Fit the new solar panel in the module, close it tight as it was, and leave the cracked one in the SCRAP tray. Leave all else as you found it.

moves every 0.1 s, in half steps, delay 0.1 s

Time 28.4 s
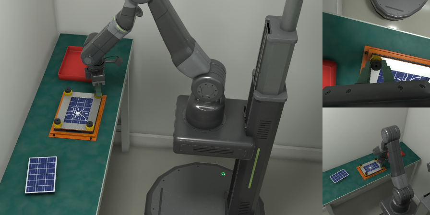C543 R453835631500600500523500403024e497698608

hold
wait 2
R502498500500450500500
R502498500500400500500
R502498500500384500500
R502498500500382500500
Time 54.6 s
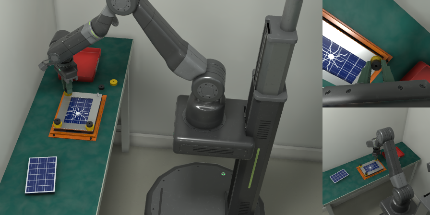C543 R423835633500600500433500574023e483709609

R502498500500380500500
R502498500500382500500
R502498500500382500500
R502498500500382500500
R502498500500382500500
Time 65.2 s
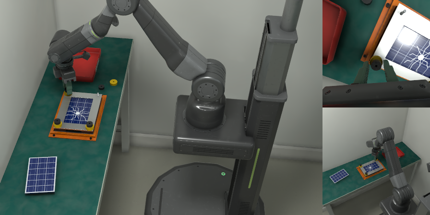C543 R423835634500600500537500407034e483709608

R502500500500518500500
hold
hold
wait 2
R502500500500450500500
R502500500500400500500
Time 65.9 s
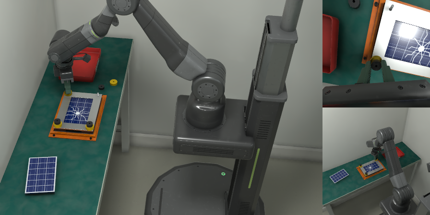C543 R423834634500600500525500403023e483709609

R502500500500384500500
R502500498500382500500
R502500498500382500500
R502500498500382500500
R502500500500382500500
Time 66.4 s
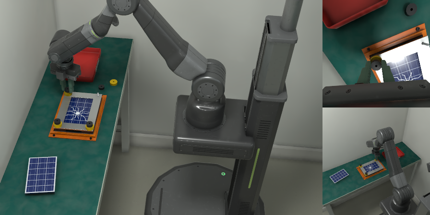C543 R423834634500600500596500473023e483709608

R502500500500382500500
R502500498500382500500
R502500498500380500500
R502500498500380500500
R502500500500382500500
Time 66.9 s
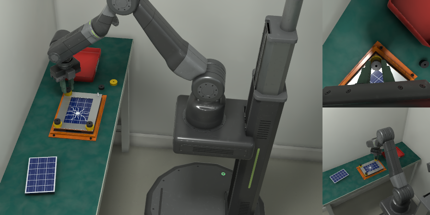C543 R423834634500600500566500575023e483709609

R502500500500382500500
R502500500500382500500
R502500500500382500500
R502500500500382500500
R502500500500382500500
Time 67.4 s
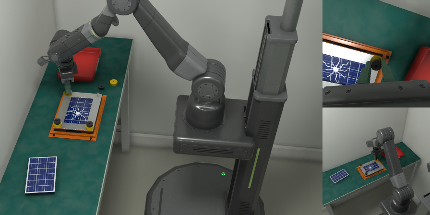C543 R423834634500600500461500592023e483709609

R502500500500382500500
R502500500500382500500
R502500500500380500500
R502500500500380500500
R502500500500382500500
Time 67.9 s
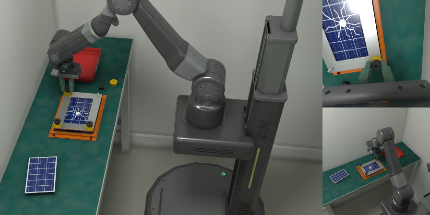C543 R423834633500600500400500505023e483709609

R502500500500382500500
R502500500500388500511
R502500500500420500500
R502500500500456500500
R502500500500482500500
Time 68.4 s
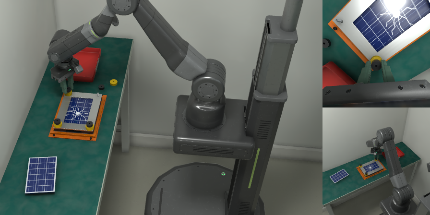C543 R423834633500600500442500418023e483709609

hold
R500498500500500502500
hold
hold
hold
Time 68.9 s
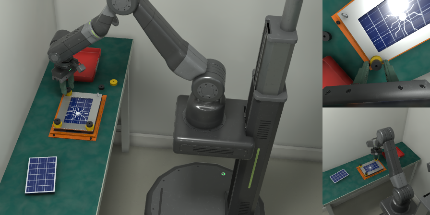C543 R423834634500600500449500414034e483709609

R502498500500546500500
R502498500500594500500
R502498498500610500500
R502498498500612498500
R502498500500612498500
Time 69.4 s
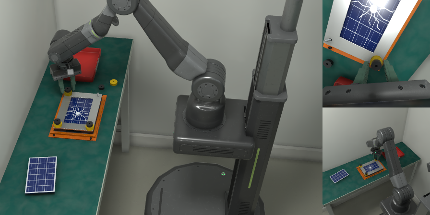C543 R423834633500600500407500464034e483709609

R502500500500612500500
R502498500500612500500
R502498500500612500500
R500498500500612500500
R502500498500612500500
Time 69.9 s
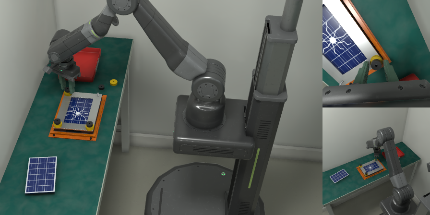C543 R423834634500600500423500564034e483709609

R502500498500610500500
R502498500500610500500
R500498500500612500500
R502498500500612500500
R502498498500612500500
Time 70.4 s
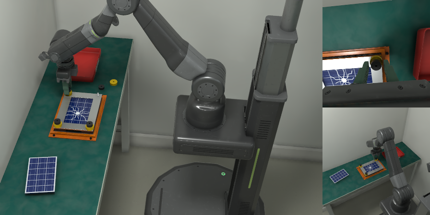C543 R423834634500600500518500598034e483709609

R502498498500612500500
R500500500500612500500
R502500500500612500500
R502498500500612500500
R502498500500612500500
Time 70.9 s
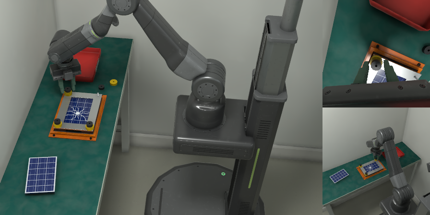C543 R423834633500600500595500532034e483709609

R502498500500612500500
R502498500500604502483
R500498498500568502500
R502498498500530500500
R502500500
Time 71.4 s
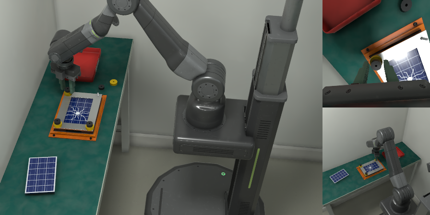C543 R423834633500600500587500451034e483709608

R502500500500502500500
hold
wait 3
R502500500500450500500
R502500500500400500500
R502500500500382500500
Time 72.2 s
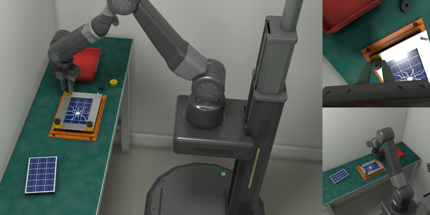C543 R423834633500600500593500463024e483709608

R502500500500382500500
R502500500500382500500
R502500500500382500500
R502500500500382500500
R502500500500382500500
